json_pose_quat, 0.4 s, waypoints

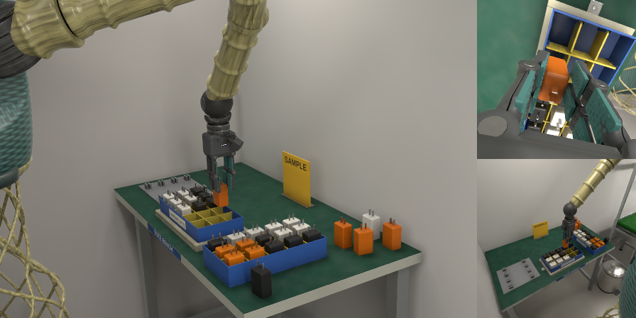R 587 -309 145, 0 0 -100, -94 34 0, 29. Base. Camera -499 -1354 674, 71 64 -29, 66 -75 -5
{"arm": {"position": [0.587, -0.309, 0.145], "rotation": [0.001, -0.572, 0.820, 0.002], "gripper": 0.029}, "base": [0.000, 0.000, 0.000]}

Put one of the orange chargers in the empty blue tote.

{"arm": {"position": [0.588, -0.309, 0.126], "rotation": [-0.003, -0.573, 0.820, 0.007], "gripper": 0.018}}
